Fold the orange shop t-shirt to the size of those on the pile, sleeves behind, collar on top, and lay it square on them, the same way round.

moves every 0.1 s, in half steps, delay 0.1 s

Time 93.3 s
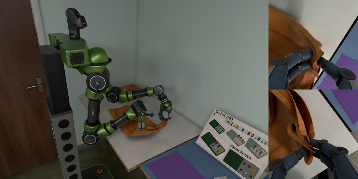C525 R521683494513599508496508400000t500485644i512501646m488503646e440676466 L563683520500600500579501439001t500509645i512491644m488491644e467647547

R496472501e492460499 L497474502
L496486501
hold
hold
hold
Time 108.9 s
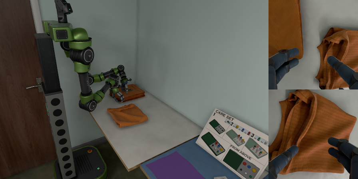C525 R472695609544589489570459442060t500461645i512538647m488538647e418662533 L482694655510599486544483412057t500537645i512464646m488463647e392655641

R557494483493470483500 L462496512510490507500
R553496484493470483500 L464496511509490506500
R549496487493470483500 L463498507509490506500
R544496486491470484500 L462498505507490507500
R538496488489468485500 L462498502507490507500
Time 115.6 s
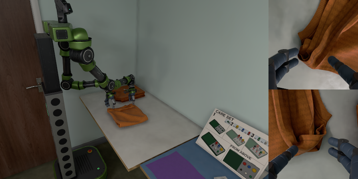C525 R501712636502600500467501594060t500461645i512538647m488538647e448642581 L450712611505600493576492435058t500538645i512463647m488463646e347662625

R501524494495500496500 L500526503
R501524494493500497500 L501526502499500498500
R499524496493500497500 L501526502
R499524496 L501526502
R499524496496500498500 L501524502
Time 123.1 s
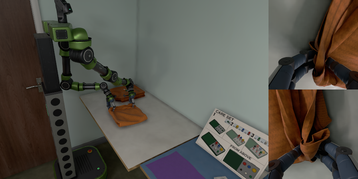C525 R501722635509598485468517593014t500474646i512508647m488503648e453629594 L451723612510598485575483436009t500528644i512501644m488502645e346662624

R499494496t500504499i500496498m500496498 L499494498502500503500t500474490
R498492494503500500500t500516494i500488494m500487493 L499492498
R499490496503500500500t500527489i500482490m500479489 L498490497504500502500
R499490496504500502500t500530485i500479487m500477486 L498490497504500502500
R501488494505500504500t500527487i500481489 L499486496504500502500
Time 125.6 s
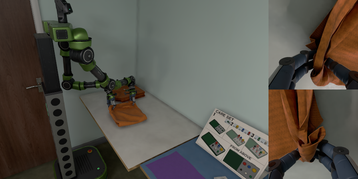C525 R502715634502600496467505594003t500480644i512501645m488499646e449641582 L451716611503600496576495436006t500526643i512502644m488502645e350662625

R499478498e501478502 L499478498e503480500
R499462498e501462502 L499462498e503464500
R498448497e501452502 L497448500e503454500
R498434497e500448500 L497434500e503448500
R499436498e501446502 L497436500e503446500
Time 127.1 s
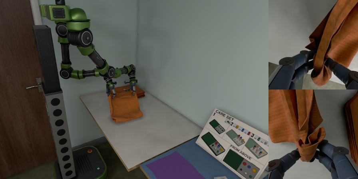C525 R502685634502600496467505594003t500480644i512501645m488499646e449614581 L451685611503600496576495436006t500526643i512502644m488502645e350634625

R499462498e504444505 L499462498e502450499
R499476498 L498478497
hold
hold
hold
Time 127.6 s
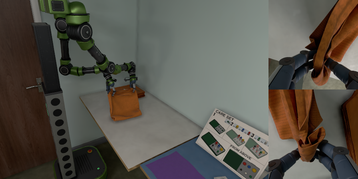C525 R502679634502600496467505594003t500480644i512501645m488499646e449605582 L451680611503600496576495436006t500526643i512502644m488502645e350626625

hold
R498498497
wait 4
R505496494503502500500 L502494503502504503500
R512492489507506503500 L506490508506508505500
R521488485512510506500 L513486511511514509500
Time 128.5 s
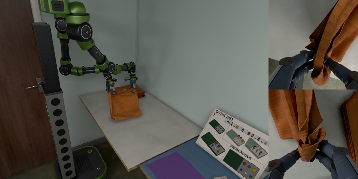C525 R502679634502600496467504594003t500480644i512501645m488499646e449605581 L451679611503600496576495435006t500526643i512502644m488502645e350626625

R527484483517514510500 L517484513517516510500
R535480480523518511500 L522480514523520511500
R538476478525522511500 L524476517525522511500
R540472476528524512500 L527472520528524512500
R540468476528524512500 L528470522528524512500m500520488
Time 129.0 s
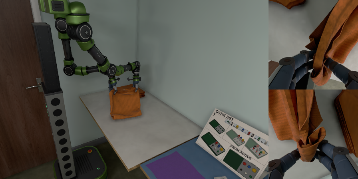C525 R509676630496599511479489597003t500480644i512501645m488499646e452607576 L456676615496599511566511426006t500525643i512502644m488502645e359626625

R540468476528524512500 L529468523528524512500
R540468476529524509500 L530466525530524511500i500517490
R541466478530526508500 L532466527530526508500
R538464478530526508500 L533464528530526508500
R536462479530526508500 L534462530530526508500
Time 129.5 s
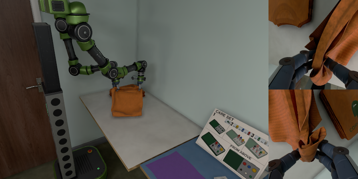C525 R518669626492594533498467594003t500481643i512502645m488500646e457610568 L462669621492594532551532420006t500525643i512501644m488502646e371626624

R536458479531526505500 L537460530532526507500
R538454480532526504500 L537456530532526504500
R536452479533528501500 L539454531532528504500
R536452479533528501500 L541450532533528501500
R535450480532528499500 L542448534532528499500
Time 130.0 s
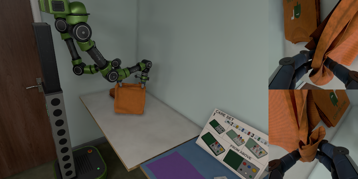C525 R526660622498584554517447583002t500481643i512502645m488500646e458612560 L471660628497584554534552421006t500524643i512501644m488501646e381624622

R534448483532528499500t500524489 L543448536532528499500
R531448485530528498500 L542448538530528498500
R531448488528528497500 L544450540529528496500
R529450492526528496500 L544450544526528496500
R526452496524530495500 L543452550524530495500
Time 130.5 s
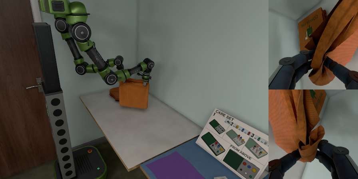C525 R533651620510572569530432566002t500482643i512502645m488500646e457615553 L480651635510572569520567428006t500524643i512501644m488501646e388622621

R521452502523530494500 L543452556523530494500
R515450511523532494500 L541450567523532494500
R508448521521532492500 L536448577521534492500
R500448534521534492500 L533448590520534493500
R494448544519534492500 L530450599519534492500
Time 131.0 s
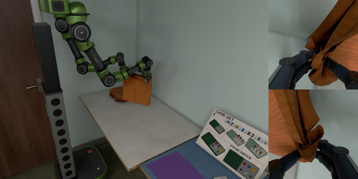C525 R539640621531557576540420544002t500482643i512501645m488500646e454617550 L491639649531558576507578438006t500524643i512501645m488501646e390621623

R493454552516532491500 L529454605516532491500
R490458559514532492500 L527460606516532491500
R491468563513528493500 L527468606513530493500
R494478566510526493500 L526478605510528493500
R496488570506524495500 L526486605506524495500
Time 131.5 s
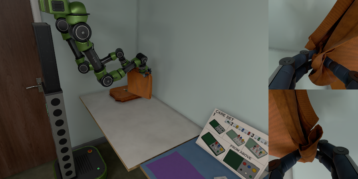C525 R538631632550548572544414527001t500482643i512501645m488500646e449618552 L497631669549548572499583445006t500524643i512501645m488501646e390621629

R497494574505522496500 L528494603505522496500
R496496580503520498500 L526498605505520496500
R494498583503520498500 L523500607503520498500
R492500587503518498500 L521500611503518498500
R491500590502518496500 L517500613503518498500
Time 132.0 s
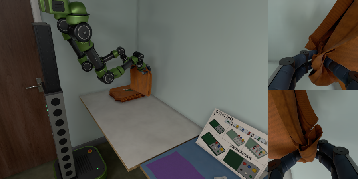C525 R538630649563544564545412516001t500482643i512501645m488500646e449616560 L504630693563544564492586449006t500524643i512501644m488502646e393619637

R490502596502516496500 L517500616502516496500
R489504601503516498500 L517502619502516496500
R490506606503516498500 L514506623502516499500
R490508609502514499500 L513508624502514499500
R489510614502512499500 L510510626502514499500
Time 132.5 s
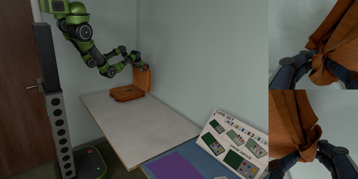C525 R537631670571542557545411509001t500483643i512501645m488500646e451610572 L509631718571542557488586451006t500524643i512501644m488502646e399614649

R488512617502512499500 L508512627502512499500
R489512611 L504512623502510499500
R490512603500508500500 L502512609
R492510585 L500510589500504500500
R494508563 L500508569
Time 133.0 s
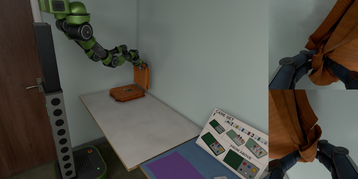C525 R536635695576541551545411505001t500483643i512501645m488500646e455595591 L511635744575541551485587453006t500524643i512501644m488502646e406604665

R494504536 L499504540500502500500
R497500512
L498496501
hold
hold
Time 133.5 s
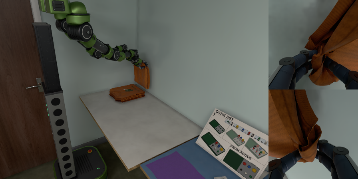C525 R535636702576541551545411505001t500483643i512501645m488500646e457583600 L511636752576541550485587453006t500524643i512501644m488502646e408598671

hold
hold
hold
R499496491
hold
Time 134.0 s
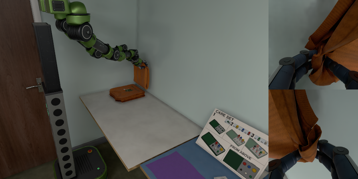C525 R535636702576541551545411505001t500483643i512501645m488500646e457583600 L511636752576541551485587453006t500524643i512501644m488502646e408598672

hold
hold
hold
R498496494 L498496497
hold
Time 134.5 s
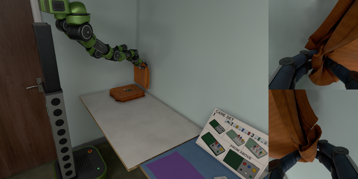C525 R535636701576541551545411505001t500483643i512501645m488500646e457584599 L511636752576541551484587453006t500524643i512501644m488502646e408598672

hold
hold
hold
hold
hold
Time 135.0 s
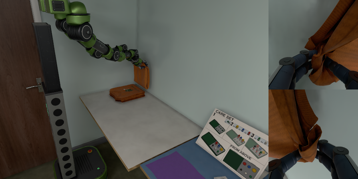C525 R535636701576541551545411505001t500483643i512501645m488500646e457584599 L511636752576541551485587453006t500524643i512501644m488502646e408598672

hold
hold
hold
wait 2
R493498490 L495498494
R486502488 L489502491
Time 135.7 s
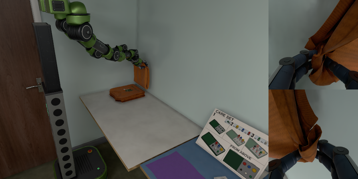C525 R535636701576541551545411505001t500483643i512501645m488500646e457584599 L511636752576541551485587453006t500524643i512501644m488502646e408598672

R480506482 L479504485
R476508480 L474506482
R473508480 L473508480
R470508479 L473508480
R474506482 L476506483
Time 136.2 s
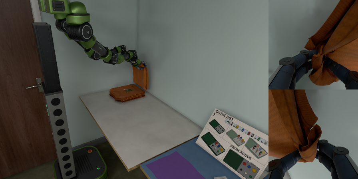C525 R531637699576541551545411505001t500483643i512501645m488500646e454590596 L507637749576541551485587453006t500524643i512501644m488502646e405602669

R481506484 L479506485
R489502488
R494500492
L498498497
hold
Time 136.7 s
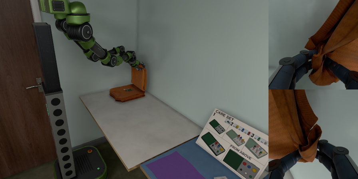C525 R528639697576541551545411505001t500483643i512501645m488500646e452594593 L504639747576541551484587452006t500524643i512501644m488502646e402605667

hold
hold
hold
hold
L499496496
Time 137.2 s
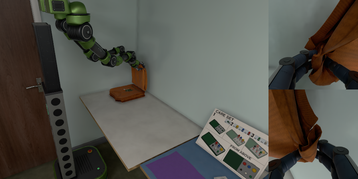C525 R528639697576541551545411505001t500483643i512501645m488500646e451594593 L504639747576541551485587453006t500524643i512501644m488502646e402605667

hold
hold
hold
L498496497
hold
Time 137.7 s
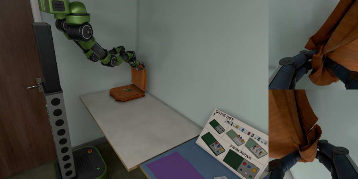C525 R528639697576541551545411505001t500483643i512501645m488500646e451594593 L504639747576541551484587453006t500524643i512501644m488502646e402605667

hold
hold
R511502502 L503494500503502500500
R523506508 L507492503
R529508513 L508492504
R527510513 L507496503501502502500
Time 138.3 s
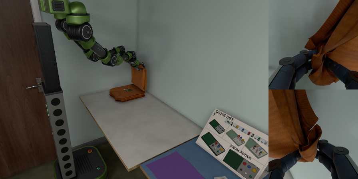C525 R530640697576541551545411505001t500483643i512501645m488500646e453592595 L504638748576541550484587453006t500524643i512501644m488502646e402605667

R519512509497500500500 L504500499501504502500
R512512503 L500502497502504503500
R503512498497498500500 L495508494502504503500
R497514492 L490512493502504503500
R492520489498498501500 L485522489502506503500
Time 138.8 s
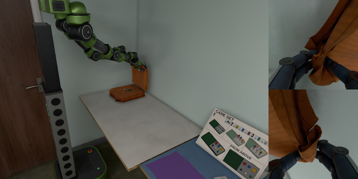C525 R534643700576542550545411507001t500483643i512501645m488500646e457583600 L506639748577542549482587454006t500524643i512501644m488502646e403604668

R487528485498498501500 L481528487502506503500
R483532483498498501500 L479534485502506503500
R478534484497498500500 L478534484502506503500
R477532482496496501500 L474534482502508503500
R473532480 L470534479504508505500
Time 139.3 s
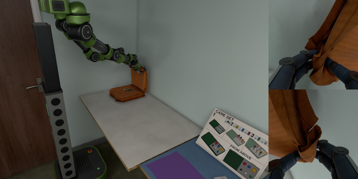C525 R532649699575543551545411509001t500483643i512501645m488500646e456584600 L502645746578543547478587456006t500524643i512501644m488502646e401606666

R470534475496496501500 L468534479504508505500
R467532475496496501500 L465534476504508505500
R465532471496496501500 L461534474504510505500
R462532471496496501500 L457536472505510506500
R459534470496496501500 L455536471505510506500
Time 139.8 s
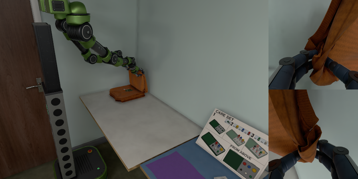C525 R526657695573545552545412513001t500483643i512501645m488500646e453591595 L496653742579544543473587459006t500524643i512501644m488502646e396610663

R458534469494496499500 L453538470505510506500
R456534470494496499500 L453538470505512506500
R456534470496496501500 L453538470505512506500
R456534470496498501500 L453538470505512506500
R459534470496498501500 L455538471504510505500
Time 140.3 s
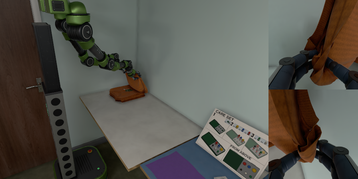C525 R517664690571547552545412518001t500483643i512501645m488500646e447600589 L486662736580547538466587465006t500524643i512501644m488502646e389616657

R462536471496496501500 L457536472504510505500
R462536471494496502500 L458536473504510505500
R461534474496496501500 L458536473505510506500
R461534474496496501500 L458538473505510506500
R463534472496496501500 L460536475505510506500
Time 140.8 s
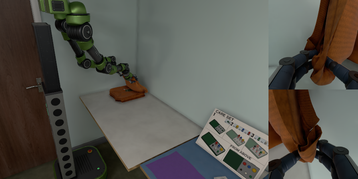C525 R510671685570549552545413522001t500483643i512501645m488500646e442606584 L478669731581548534461587469006t500524643i512501644m488502646e383619652

R464534474494496499500 L460536475505510506500
R463536472494496499500 L460536475505510506500
R462534475496496501500 L460536472504510505500
R463536472496496501500 L461536474504510505500
R464534474496498501500 L461536474504510505500
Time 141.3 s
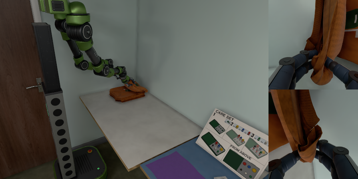C525 R502679680568551552544414526001t500483643i512501645m488500646e438611579 L470677727581551529455586474006t500524643i512501644m488502645e378622648

R464534474496498501500 L462534475504510505500
R466530477496498501500 L464532477504508505500
R470526479496496501500 L469528481505508504500
R473524480 L472526481504508505500
R476522480496498501500 L473522483504506505500
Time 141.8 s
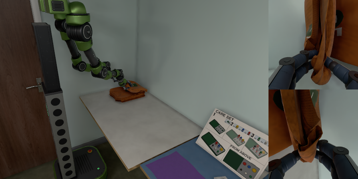C525 R494687675567553552544415530001t500483643i512501645m488500646e435613576 L462686721581553525451585480005t500524643i512501644m488502645e373623644

R478518484 L477518485502506503500
R486512488 L485512489
L491506494501502502500
R496502495500498500500
hold
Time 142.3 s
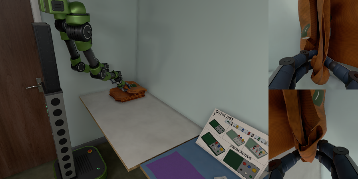C525 R490691673566555551544416532001t500483643i512501645m488500646e433615574 L458690719581554522449584483005t500524643i512501644m488502645e371624642

hold
hold
R500496497
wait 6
R499498496
hold
hold
hold
hold
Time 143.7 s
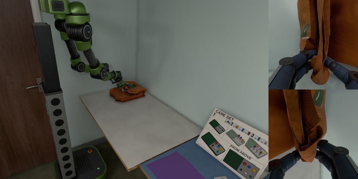C525 R490691673566555552544416532001t500483643i512501645m488500646e433615574 L458690719581554523448584483005t500524643i512501644m488502645e371624642

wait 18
R495504494 L494502495
R490510490 L489510491501502502500
R482520486497500500500 L482518486501504502500
R478524484 L476524483502504503500
R474526482497498500500 L472528481502504503500
R473526480 L472530481502504503500
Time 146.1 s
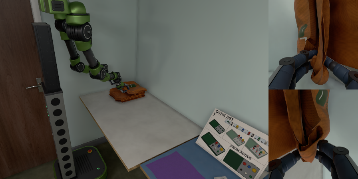C525 R488694671566555551544417533001t500483643i512501645m488500646e432615573 L455693717581555522447584484005t500524643i512501644m488502645e370624640

R473526480 L472528481
R473524480498498501500 L472526481501504502500
R473522480 L472524481503504500500
R474518482 L472522481
R478514484 L476516483502502503500
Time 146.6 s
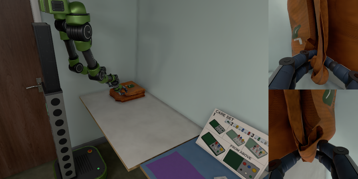C525 R483699668565556552544417534001t500483643i512501645m488500646e430617571 L450699714581555520446583486005t500524643i512501644m488502645e368625638

R482512486 L481510487
L489506491501502502500
hold
hold
hold
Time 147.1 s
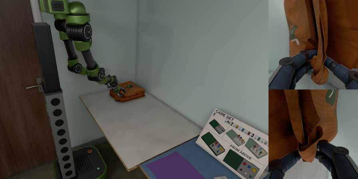C525 R479702666565556552544417534001t500483643i512501645m488500646e429618569 L446702712581556520446583487005t500524643i512501644m488502645e366626635

hold
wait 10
R495498494500500497500 L495498496502500496500
R493498490503500493500 L491498491503500493500
R489498488506500491500 L487498489503500490500
R488498487507500490500 L487496489505500489500
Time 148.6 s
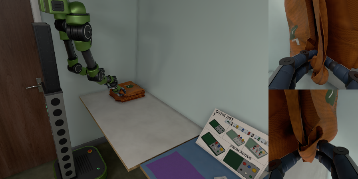C525 R479702666565555552543416534001t500483643i512501645m488500646e428618568 L446702711581554520447584487005t500524643i512501644m488502645e365626635

R489498488507500490500 L489496491505500489500
R491496491507500490500 L491496491503500490500
L494496495503500493500
R498498494
hold
